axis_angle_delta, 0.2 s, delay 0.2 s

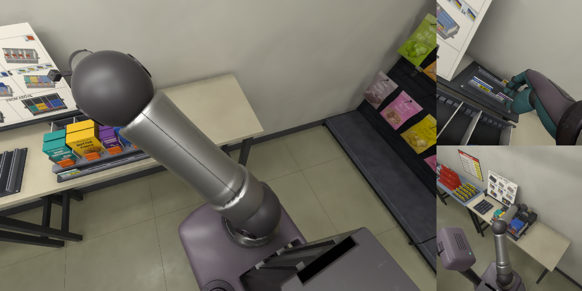R 710 202 161, 17 -3 -98, 97 -17 17, 12, tips 15 33 124, 24 61 125, 6 61 126, -10 40 66, -22 39 59. Base. Camera 3 123 694, 45 -24 -86, -47 -88 0

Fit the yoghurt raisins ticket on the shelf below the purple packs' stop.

position: 2.3 -3.0 -2.1; rotation: 0.14 0.97 0.18 0.9; gripper: 1.2; thumb: 0.0 0.0 0.0; index: 0.0 0.1 0.0; middle: 0.0 0.0 0.0; ring: 0.0 -0.1 0.0; little: 0.0 0.0 0.0
base: 0.0 0.0 0.0
